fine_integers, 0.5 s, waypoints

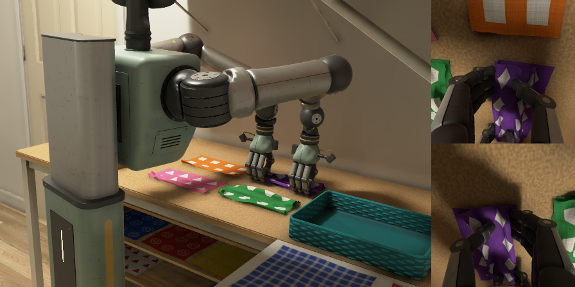R 592 -149 800, -4 0 -100, -99 -12 4, 27, tips 0 -24 145, 23 22 147, 0 21 147, -23 22 147. L 568 18 800, -3 0 -100, 99 12 -3, 27, tips 0 23 145, 23 -22 146, 0 -22 146, -23 -21 147. Base. Camera -648 -1022 1373, 66 69 -28, 73 -69 3
59243,-14855,79980,23300,-20634,-395,2733,0,-2372,14481,2303,2183,14690,0,2131,14697,-2303,2154,14698,56817,1768,79983,-20728,-23314,356,2732,0,2336,14494,2303,-2184,14624,0,-2166,14638,-2303,-2136,14664,0,0,0

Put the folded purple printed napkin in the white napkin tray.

59989,-14712,79769,23286,-20626,-420,1146,0,-1413,14381,2303,1366,14600,0,1212,14605,-2303,1279,14617,57618,1903,79866,-20723,-23308,368,1251,0,1590,14476,2303,-1429,14625,0,-1442,14643,-2303,-1492,14668,16,1,2
